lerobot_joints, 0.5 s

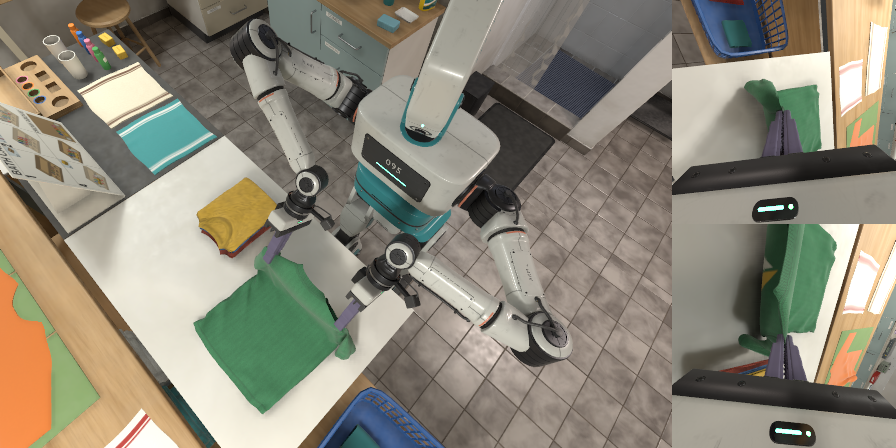R joints 136 21 -129 124 -104 56 14, 489 -94 138, 60 0 -80, 80 0 60, 3. L joints 101 48 -90 131 -116 87 172, 478 160 149, 60 0 -80, 80 -3 60, 2. Torso joints 361. Base. Camera 624 208 980, -35 -27 -90, -70 71 7
{"right_j1.pos": 135.6, "right_j2.pos": 20.9, "right_j3.pos": -128.7, "right_j4.pos": 123.7, "right_j5.pos": -104.0, "right_j6.pos": 56.2, "right_j7.pos": 14.1, "right_grip.pos": 2, "left_j1.pos": 100.9, "left_j2.pos": 47.7, "left_j3.pos": -90.4, "left_j4.pos": 131.3, "left_j5.pos": -116.4, "left_j6.pos": 86.7, "left_j7.pos": 172.4, "left_grip.pos": 1, "t1.pos": 360.7, "forward.pos": 0.0, "left.pos": 0.0, "turn_left.pos": 0.0}

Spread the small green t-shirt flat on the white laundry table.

{"right_j1.pos": 131.7, "right_j2.pos": 20.3, "right_j3.pos": -129.1, "right_j4.pos": 126.4, "right_j5.pos": -99.4, "right_j6.pos": 54.8, "right_j7.pos": 14.2, "right_grip.pos": 4, "left_j1.pos": 84.6, "left_j2.pos": 47.6, "left_j3.pos": -79.7, "left_j4.pos": 135.0, "left_j5.pos": -115.9, "left_j6.pos": 94.8, "left_j7.pos": 172.1, "left_grip.pos": 2, "t1.pos": 362.1, "forward.pos": 0.0, "left.pos": 0.0, "turn_left.pos": 0.0}
